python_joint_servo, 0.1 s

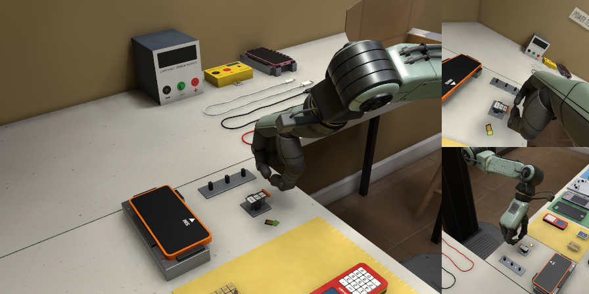R joints 1 10 90 -38 -92 90, 579 -140 41, 15 -2 -99, -5 -100 2, 0, tips 22 42 129, 24 68 130, 8 52 86, -13 48 77. Torso joints 738. Camera 893 336 461, -36 -77 -52, -89 46 -6
arm.servo_j([0.024, 0.174, 1.576, -0.666, -1.602, 1.571])
arm.gripper.move(0.000)
arm.move_thumb(0.022, 0.042, 0.129)
arm.move_index(0.024, 0.068, 0.130)
arm.move_middle(0.008, 0.052, 0.086)
arm.move_ring(-0.013, 0.048, 0.077)
torso.move(0.738)

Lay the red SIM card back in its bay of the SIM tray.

arm.servo_j([0.023, 0.204, 1.507, -0.664, -1.565, 1.588])
arm.move_thumb(0.022, 0.043, 0.128)
arm.move_index(0.024, 0.067, 0.130)
